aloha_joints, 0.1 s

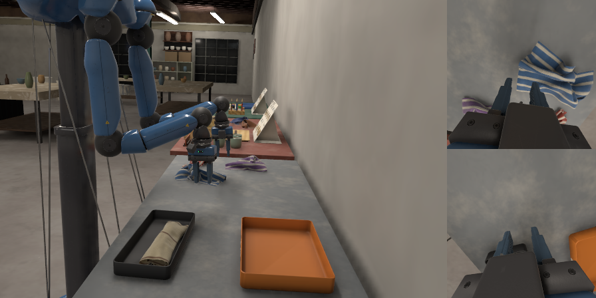R joints -19 -5 116 -2 -109 -64, 393 -118 926, 5 -2 -100, 99 -13 6, 37. L joints 9 1 111 1 -108 -98, 443 268 932, 7 0 -100, -100 -1 -7, 36. Torso joints 768. Base. Camera 523 -1439 1342, -5 97 -22, 100 5 4
[0.149, 0.014, 1.941, 0.009, -1.881, -1.709, 0.39, -0.326, -0.080, 2.023, -0.034, -1.896, -1.121, 0.40, 0.768, 0.000, 0.000, 0.000]

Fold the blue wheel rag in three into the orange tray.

[0.182, 0.014, 1.930, 0.010, -1.871, -1.736, 0.39, -0.448, -0.021, 1.953, -0.031, -1.887, -0.962, 0.40, 0.768, 0.000, 0.000, 0.000]
